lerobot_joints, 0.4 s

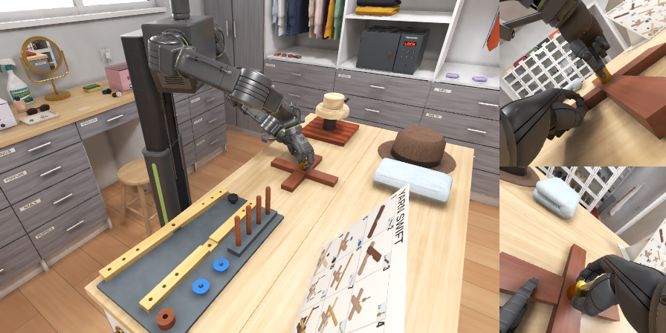R joints 80 24 -118 95 45 -80 131, 517 -132 45, -1 2 -100, 73 -68 -2, 21, tips 12 23 104, 20 57 105, 5 57 105, -8 34 48, -18 35 43. L joints 16 17 -53 88 -20 -25 55, 505 -37 -2, 38 -32 -87, -80 36 -49, 0, tips 28 -66 79, 24 -93 102, 4 -33 54, -8 -32 49, -18 -32 46. Torso joints 840. Base. Camera 499 -1090 629, -16 83 -54, 98 18 -1
{"right_j1.pos": 80.3, "right_j2.pos": 24.1, "right_j3.pos": -118.1, "right_j4.pos": 94.9, "right_j5.pos": 45.4, "right_j6.pos": -80.3, "right_j7.pos": 130.8, "right_grip.pos": 26, "right_thumb_x.pos": 12.1, "right_thumb_y.pos": 23.1, "right_thumb_z.pos": 103.7, "right_index_x.pos": 19.9, "right_index_y.pos": 56.5, "right_index_z.pos": 105.1, "right_middle_x.pos": 5.1, "right_middle_y.pos": 56.6, "right_middle_z.pos": 104.6, "right_ring_x.pos": -8.2, "right_ring_y.pos": 34.1, "right_ring_z.pos": 48.2, "right_little_x.pos": -18.3, "right_little_y.pos": 34.7, "right_little_z.pos": 43.2, "left_j1.pos": 16.1, "left_j2.pos": 16.9, "left_j3.pos": -53.5, "left_j4.pos": 87.9, "left_j5.pos": -19.9, "left_j6.pos": -25.5, "left_j7.pos": 55.3, "left_grip.pos": 0, "left_thumb_x.pos": 28.0, "left_thumb_y.pos": -65.6, "left_thumb_z.pos": 79.2, "left_index_x.pos": 23.9, "left_index_y.pos": -92.6, "left_index_z.pos": 102.0, "left_middle_x.pos": 4.4, "left_middle_y.pos": -33.3, "left_middle_z.pos": 54.1, "left_ring_x.pos": -8.1, "left_ring_y.pos": -31.6, "left_ring_z.pos": 49.3, "left_little_x.pos": -18.4, "left_little_y.pos": -31.6, "left_little_z.pos": 45.6, "t1.pos": 840.1, "forward.pos": 0.0, "left.pos": 0.0, "turn_left.pos": 0.0}

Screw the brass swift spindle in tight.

{"right_j1.pos": 88.1, "right_j2.pos": 5.6, "right_j3.pos": -133.1, "right_j4.pos": 71.3, "right_j5.pos": 89.0, "right_j6.pos": -82.8, "right_j7.pos": 159.9, "right_grip.pos": 8, "right_thumb_x.pos": 14.9, "right_thumb_y.pos": 41.2, "right_thumb_z.pos": 98.0, "right_index_x.pos": 18.4, "right_index_y.pos": 46.8, "right_index_z.pos": 102.4, "right_middle_x.pos": 4.4, "right_middle_y.pos": 48.4, "right_middle_z.pos": 101.8, "right_ring_x.pos": -8.2, "right_ring_y.pos": 35.8, "right_ring_z.pos": 46.7, "right_little_x.pos": -18.2, "right_little_y.pos": 35.5, "right_little_z.pos": 42.6, "left_j1.pos": 16.8, "left_j2.pos": 16.9, "left_j3.pos": -54.3, "left_j4.pos": 87.4, "left_j5.pos": -18.8, "left_j6.pos": -26.3, "left_j7.pos": 55.0, "left_grip.pos": 0, "left_thumb_x.pos": 28.0, "left_thumb_y.pos": -65.5, "left_thumb_z.pos": 79.2, "left_index_x.pos": 23.0, "left_index_y.pos": -80.4, "left_index_z.pos": 104.8, "left_middle_x.pos": 4.4, "left_middle_y.pos": -33.3, "left_middle_z.pos": 54.0, "left_ring_x.pos": -8.2, "left_ring_y.pos": -31.8, "left_ring_z.pos": 49.6, "left_little_x.pos": -18.3, "left_little_y.pos": -31.6, "left_little_z.pos": 45.5, "t1.pos": 839.1, "forward.pos": 0.0, "left.pos": 0.1, "turn_left.pos": 0.0}
